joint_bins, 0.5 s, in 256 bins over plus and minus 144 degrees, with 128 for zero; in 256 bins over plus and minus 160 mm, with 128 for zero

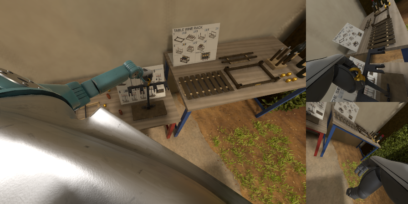R joints -63 37 8 104 18 -7 20, 100 -419 931, -1 0 -100, 100 -1 -1, 50, tips 15 14 125, 21 80 125, 4 79 125. L joints 18 37 -26 77 29 -44 19, 499 354 989, 2 -1 -100, -100 -2 -2, 19, tips 16 -30 124, 21 -65 125, 4 -63 125. Torso joints 577. Base. Head 33 59. Camera 71 37 1619, 44 28 -85, 54 -84 0

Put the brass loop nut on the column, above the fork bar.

128 128 128 128 128 128 128 134 128 128 128 128 128 128 128 128 128 136 132 120 116 166 130 80 14 128 140 132 128 120 130 128 123 130 128 128 128 128 128 128
